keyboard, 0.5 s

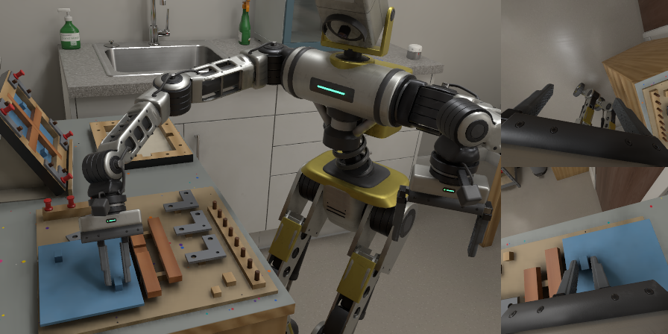R -215 623 762, 19 85 -49, -93 0 -36, 24. L 329 467 700, 0 100 0, -96 0 30, 110. Base. Camera 671, 2 45 89, 100 -6 0

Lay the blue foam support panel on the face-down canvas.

R> x8
